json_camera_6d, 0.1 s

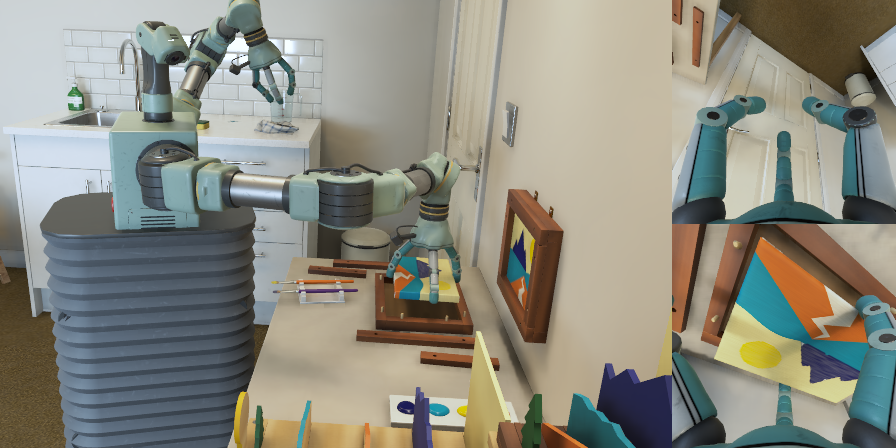R 195 126 1327, -4 95 32, 3 -32 95, 142, tips 0 -109 127, 75 44 143, -68 40 146. L -152 -347 1680, 33 83 45, -85 5 53, 47, tips 0 32 147, 27 -16 146, -27 -16 146. Base. Camera 593, 4 -95 -31
{"right": {"position": [0.195, 0.126, 1.327], "rotation": [-0.999, -0.047, 0.018, 0.032, -0.322, 0.946], "gripper": 0.142, "thumb": [0.000, -0.109, 0.127], "index": [0.075, 0.044, 0.143], "middle": [-0.068, 0.040, 0.146]}, "left": {"position": [-0.152, -0.347, 1.680], "rotation": [-0.415, 0.560, -0.717, -0.847, 0.050, 0.529], "gripper": 0.047, "thumb": [0.000, 0.032, 0.147], "index": [0.027, -0.016, 0.146], "middle": [-0.027, -0.016, 0.146]}, "base": [0.000, 0.000, 0.000]}

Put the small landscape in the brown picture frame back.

{"right": {"position": [0.193, 0.133, 1.324], "rotation": [-0.999, -0.046, 0.018, 0.032, -0.322, 0.946], "gripper": 0.142, "thumb": [0.000, -0.109, 0.128], "index": [0.064, 0.042, 0.147], "middle": [-0.055, 0.039, 0.149]}, "left": {"position": [-0.152, -0.347, 1.680], "rotation": [-0.415, 0.560, -0.717, -0.847, 0.050, 0.529], "gripper": 0.047, "thumb": [0.000, 0.032, 0.147], "index": [0.027, -0.016, 0.147], "middle": [-0.027, -0.016, 0.147]}, "base": [0.000, 0.000, 0.000]}
